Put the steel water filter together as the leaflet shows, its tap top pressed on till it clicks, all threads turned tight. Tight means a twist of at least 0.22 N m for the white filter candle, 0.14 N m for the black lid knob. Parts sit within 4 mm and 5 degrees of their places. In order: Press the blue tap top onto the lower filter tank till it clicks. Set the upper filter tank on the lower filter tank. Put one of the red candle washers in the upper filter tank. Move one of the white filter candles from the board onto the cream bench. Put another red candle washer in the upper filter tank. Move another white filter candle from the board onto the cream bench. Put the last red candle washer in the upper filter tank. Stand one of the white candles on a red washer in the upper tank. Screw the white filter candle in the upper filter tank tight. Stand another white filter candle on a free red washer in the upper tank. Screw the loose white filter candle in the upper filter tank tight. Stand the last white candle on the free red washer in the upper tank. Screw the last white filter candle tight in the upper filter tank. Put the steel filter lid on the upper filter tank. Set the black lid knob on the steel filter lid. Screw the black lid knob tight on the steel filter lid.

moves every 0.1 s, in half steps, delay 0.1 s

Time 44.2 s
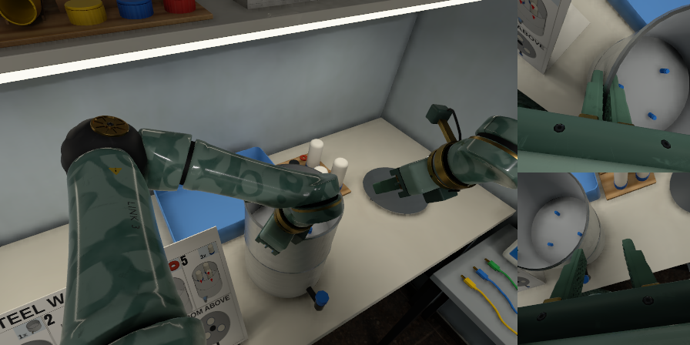C544 R564602351479582553593500537044e646564308 L506635341469591528552491585005e455560318

hold
L500500498
hold
hold
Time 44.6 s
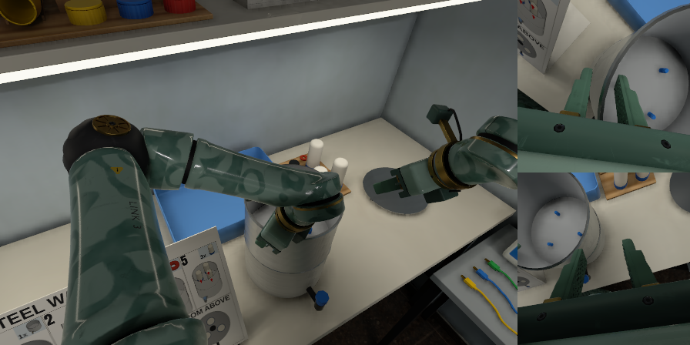C544 R564602350479582553593500537044e646564308 L506635341469591528552492585028e455560318

hold
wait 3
L498500498
L498500498500500502500
hold
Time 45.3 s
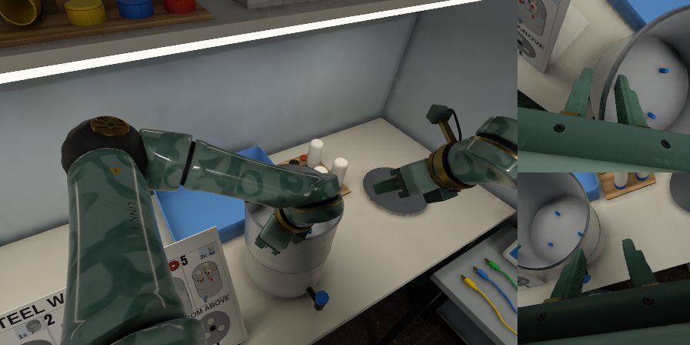C544 R564602350479582553593500537044e646564308 L506635341469591528552491585028e455560318

hold
R503492492 L500474500
R506482483 L502444502
R511474475 L502412500
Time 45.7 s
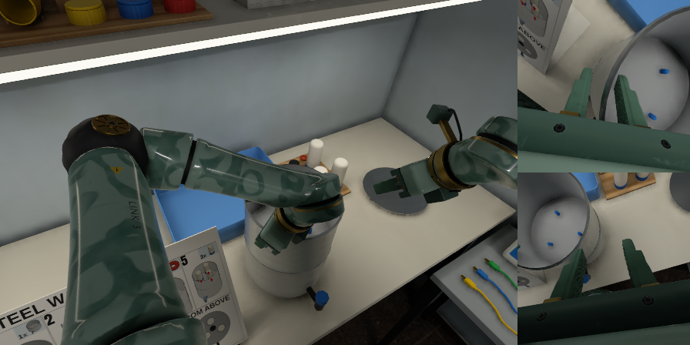C544 R565601350479582553593500537044e647563308 L506632342468591528552492585028e455557318

R514468469 L500388500
R514462463 L500376500
R515458459 L500374498
R517456458 L500372498
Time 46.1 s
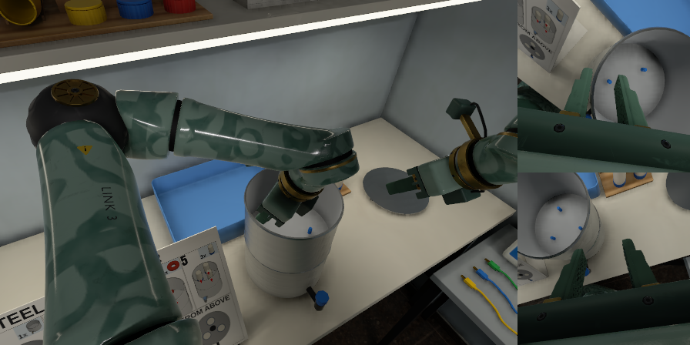C544 R567594343479582554593500537044e650558306 L506608342468591528552492585028e452541314

R517458460 L500374500
R516462466 L500374500500500500500
R513468471500502500500 L500382500
R509476477 L500406500
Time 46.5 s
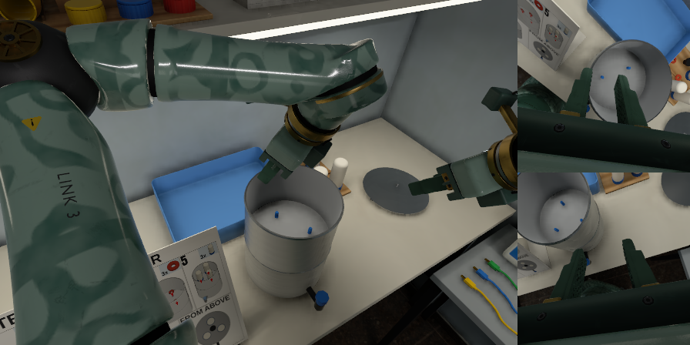C544 R571585335479582554593500537044e653553303 L506581342469591528552491585028e452526307

R506484485 L500434500
L500466500
R500498498 L500488500
hold
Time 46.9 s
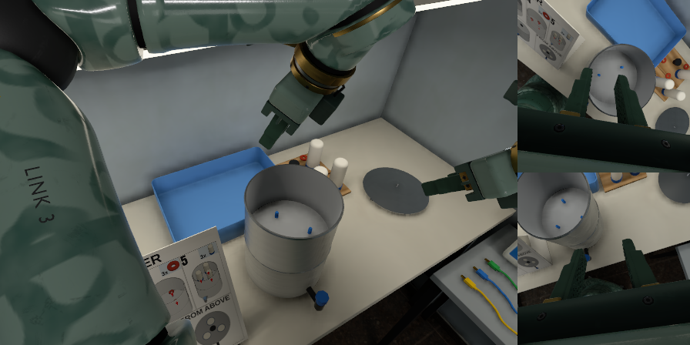C544 R572583332479582554593500537044e654551302 L506569341468591528552492585028e454521304

hold
hold
B502499506
B504498516
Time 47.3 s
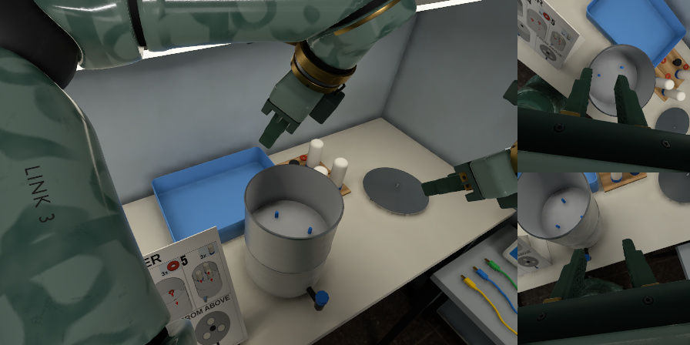C544 R571583332479582554593500537044e654551303 L505569341468590528551492585028e453521304

B507497528
B510497538
B513496548
B516495558
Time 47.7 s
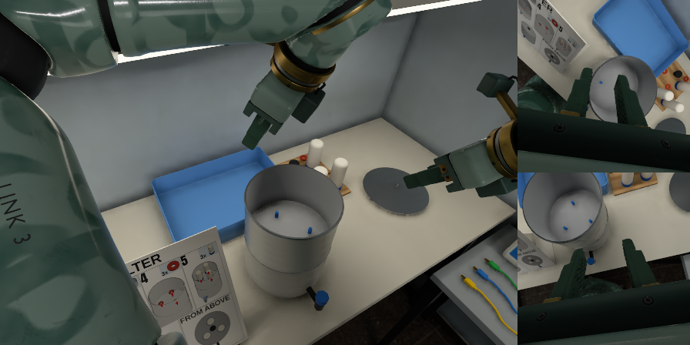C544 R562583338473582551588500547044e647551318 L496569340465590524542492590028e448521297

B518494565
B519493570
B520493575
B521493578
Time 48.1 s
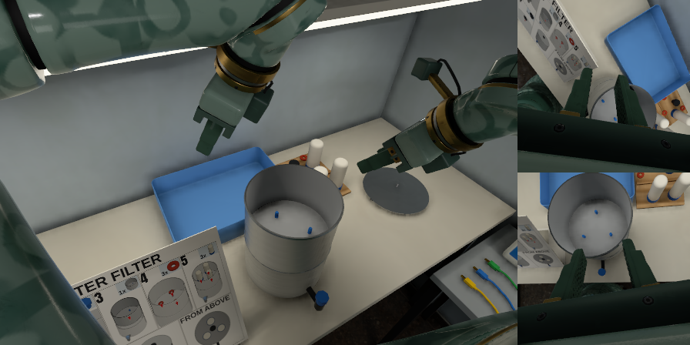C544 R543583347463582544577500564044e631551345 L478569336461591517522492597028e440521284

B521493580
B521493578
B521494577
B520494572
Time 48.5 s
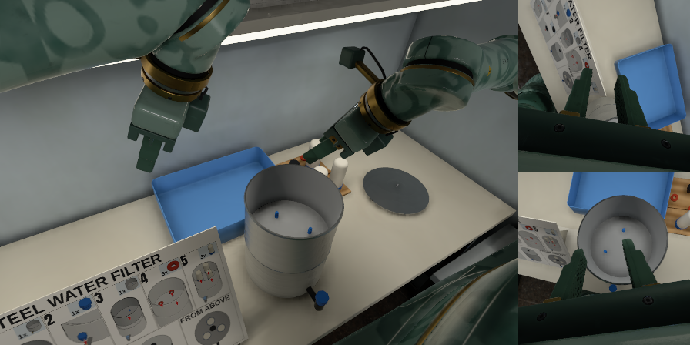C544 R520583352454582534559500580044e605551371 L459569325458591507499492600028e434521266

B518494566
B516494559
B513495550
B511496541
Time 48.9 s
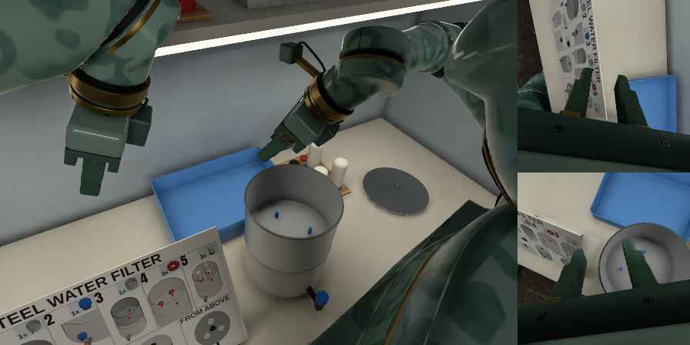C544 R502583352448582525544500590044e582551386 L447569315458591499481492598028e433521252

B508497530
B505498519
B502500508
hold
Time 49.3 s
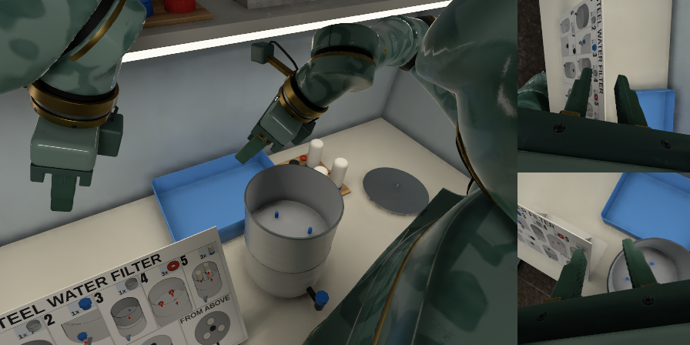C544 R495583352447582522538500592044e574551390 L443569311458591497475492596028e433521247

hold
hold
hold
L500500500
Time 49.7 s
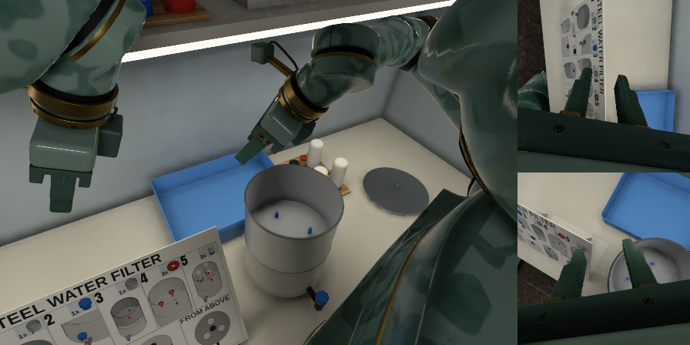C544 R495583351447582522538500592044e574551390 L443569311458591497475492596028e433521247

R500508500e498508501 L500508500e498508501
R500524500e497524502 L500524500e497524502
R500542500e496538505 L500540500e495538504
R498552501e495544506 L498552501e492546503
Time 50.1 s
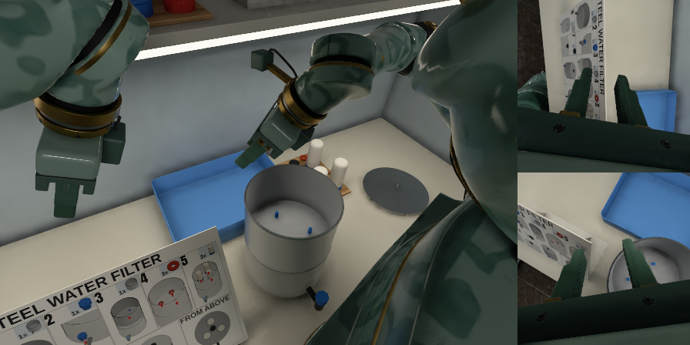C544 R495588351447582522538500592044e573556390 L443574311458591497475492596028e432526248

R500550500e495544506 L500552500e492546503
R502544499e495544506 L502546499e494544505
R502538499e495540506 L502538499e495540504
R502538499e492538506 L502538499e495540504
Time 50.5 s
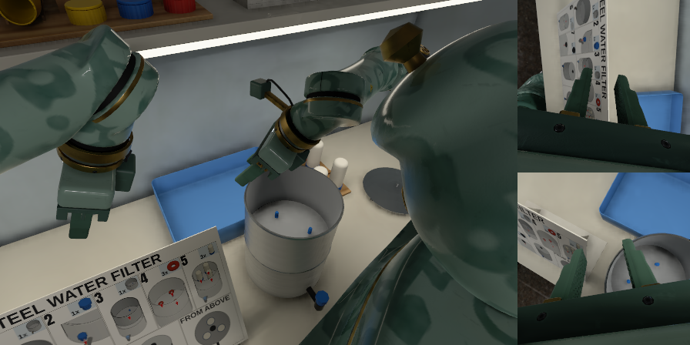C544 R495599352447582522538500592044e572565392 L443586311458590497475492596028e431535248

R502538499e492538506 L502538499e494540502
R502530499e492532506 L502528499e496536501
R502514499e495518504 L502514499e500520500
L500502497e502504499
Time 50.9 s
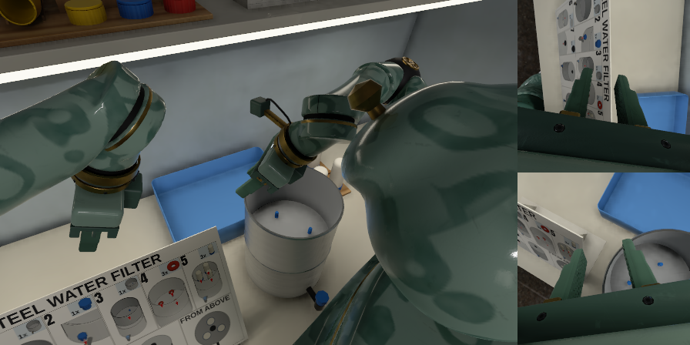C544 R495605352447582522538500592044e571572393 L443591311458591497475492596028e430543249

Le500498500
hold
L502502499
hold
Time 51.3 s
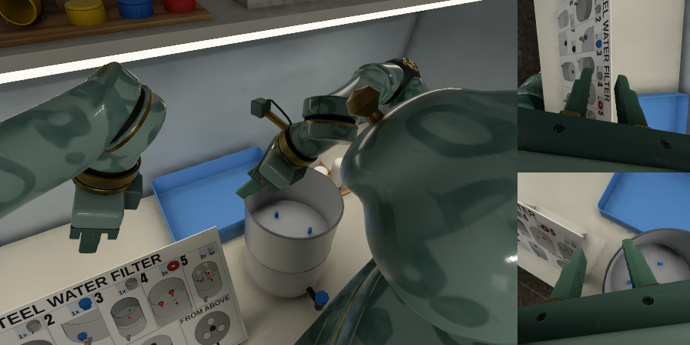C544 R495604351447582522538500592044e571572393 L443590310458590497475492596028e430542249

R507506515499500498500
R517512539499498496500
R529522568498498494500
R535530589498498494500
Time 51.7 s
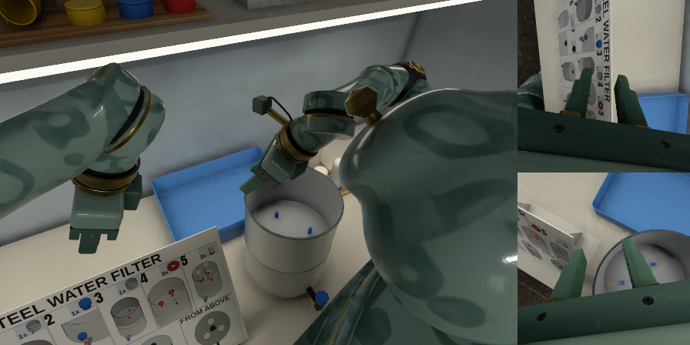C544 R499607360449583521537500593044e580575395 L443590310458591497475492596028e430542249

R539534601497496492500
R542534604497496492500
R543532606497496492500
R543532606498496491500
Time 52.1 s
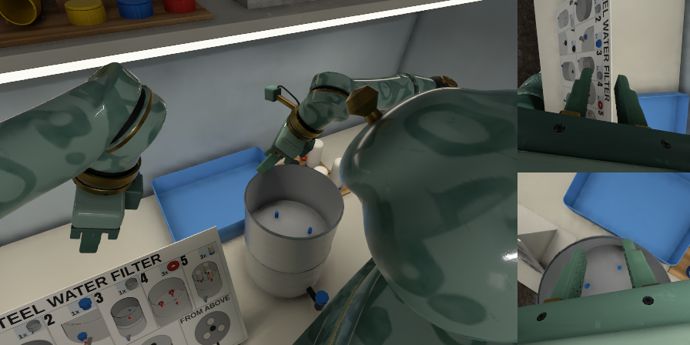C544 R508615382453587517534500594044e601582393 L443590310458591497475492596028e430542249

R542534604498498491500
R540536605498498491500
R540534605498496491500
R540532605498496491500
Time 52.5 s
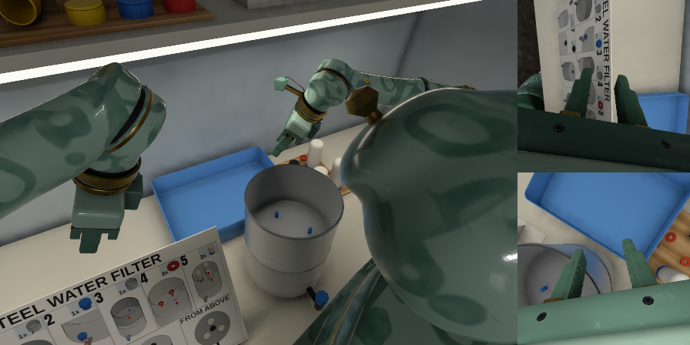C544 R518623408459590514531500595044e610585391 L443590310458591497475492596028e430542249

R540534605497496492500
R542536604497496492500
R539544601500498493500
R536558593500498493500
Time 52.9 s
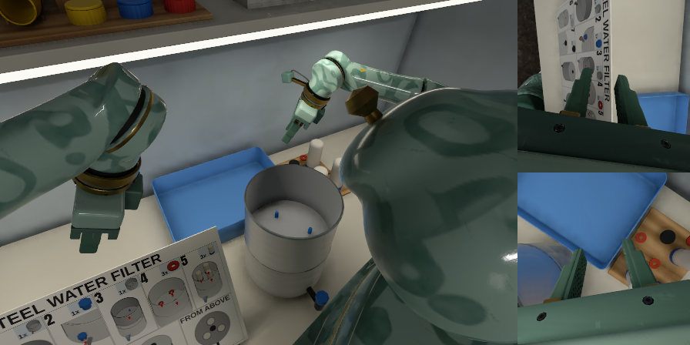C544 R526631428463592511529500596044e611587391 L443590311458590497475492596028e430542249

R528576577500498493500
R520594560499498496500
R513610537500498497500
R505616516
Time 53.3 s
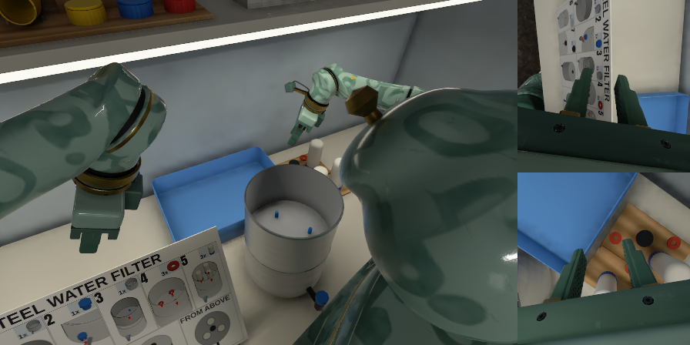C544 R532651441467594509527501596044e606593392 L443591311458590497475492596028e430542249

R499616506
R497614500
R495594496e479534499
R496570495
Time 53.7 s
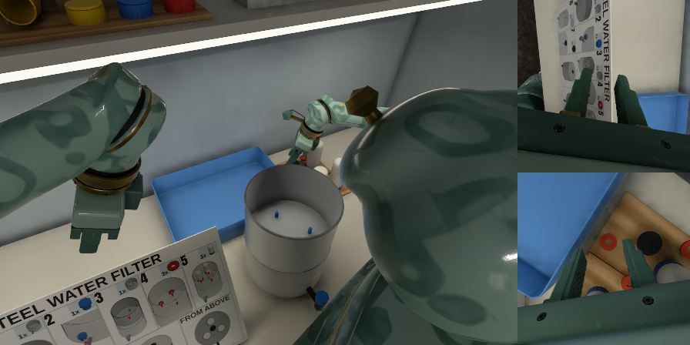C544 R532674442467594509527500596044e602602391 L443591311458590497475492596028e430542249

R496538495
R498514497
hold
hold
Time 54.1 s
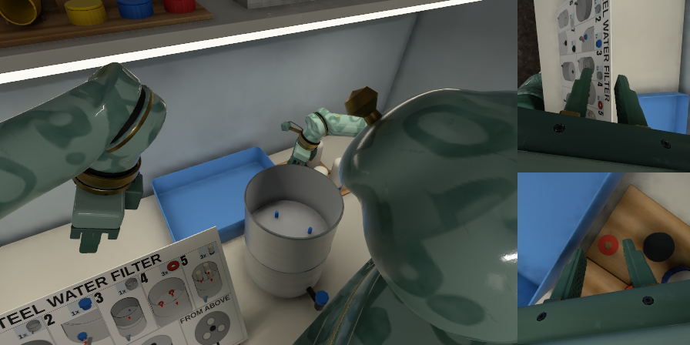C544 R532680442467594509527500596044e600605391 L443591311458590497475492596028e430542249

hold
hold
R499498498
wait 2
R497524502
R495546506
R495552506
